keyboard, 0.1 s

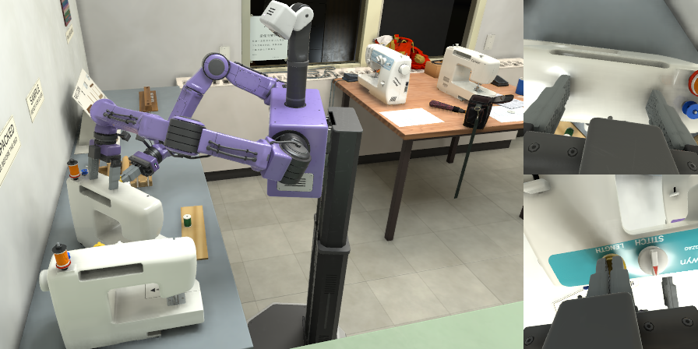R -456 754 1279, -57 25 -78, 81 0 -59, 6. L -481 696 1177, -14 97 -21, -79 2 61, 94. Base. Camera 973, 1 49 87, 100 -2 0

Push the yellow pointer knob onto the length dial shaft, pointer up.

R> a1 f1 x6
